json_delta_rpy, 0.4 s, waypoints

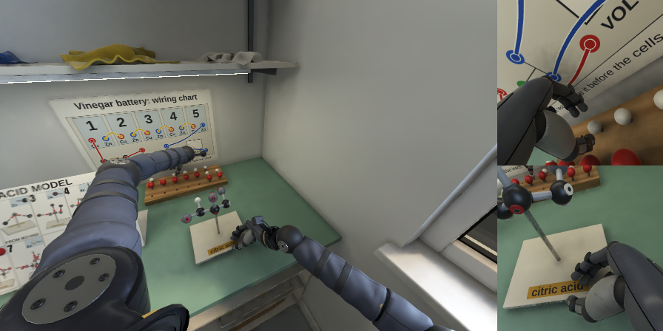R 368 288 36, -55 50 -67, 75 64 -14, 21, tips 15 29 125, 23 65 126, 6 65 125, -10 40 66, -22 39 59. L 477 799 75, -19 32 -93, -25 -93 -27, 33, tips 15 -23 124, 23 -70 125, 6 -70 125, -10 -40 66, -22 -39 59. Base. Head 36 34. Camera 119 50 591, 68 49 -55, 58 -81 0

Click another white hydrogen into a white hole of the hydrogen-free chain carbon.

{"right": {"position": {"x": -0.8, "y": -4.8, "z": -22.4}, "rotation": {"roll": -2.6, "pitch": 0.9, "yaw": -0.1}, "grip": 0.31, "thumb": {"thumb_x": 0.0, "thumb_y": -0.2, "thumb_z": 0.0}, "index": {"index_x": 0.0, "index_y": 0.2, "index_z": 0.0}, "middle": {"middle_x": -4.1, "middle_y": 15.7, "middle_z": 5.5}, "ring": {"ring_x": 0.0, "ring_y": 0.0, "ring_z": 0.1}, "little": {"little_x": 0.2, "little_y": 0.0, "little_z": -0.1}}, "left": {"position": {"x": -0.3, "y": 4.3, "z": -23.4}, "rotation": {"roll": -0.1, "pitch": 0.1, "yaw": 0.0}, "thumb": {"thumb_x": 0.1, "thumb_y": 0.1, "thumb_z": 0.0}, "ring": {"ring_x": -0.1, "ring_y": 0.4, "ring_z": -0.7}, "little": {"little_x": 0.0, "little_y": -0.1, "little_z": 0.1}}, "head": {"pan": -0.1, "tilt": 0.0}}
